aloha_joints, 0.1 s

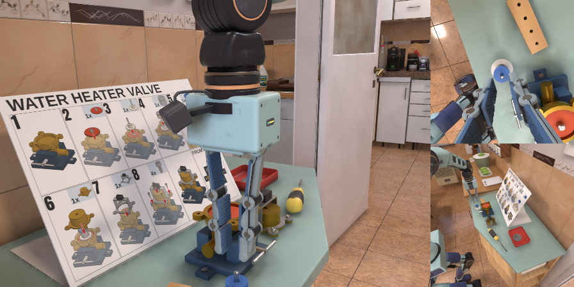R joints -9 33 44 96 -25 62 -22, 412 328 933, 0 0 -100, 99 -13 0, 22. Torso joints 285. Base. Camera 240 718 1157, 44 -87 -23, -90 -44 -3
[-0.151, 0.567, 0.765, 1.670, -0.436, 1.084, -0.392, 0.16, 0.285, 0.000, 0.000, 0.000]

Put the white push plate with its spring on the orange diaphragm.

[-0.158, 0.578, 0.758, 1.680, -0.444, 1.066, -0.385, 0.16, 0.284, 0.000, 0.000, 0.000]
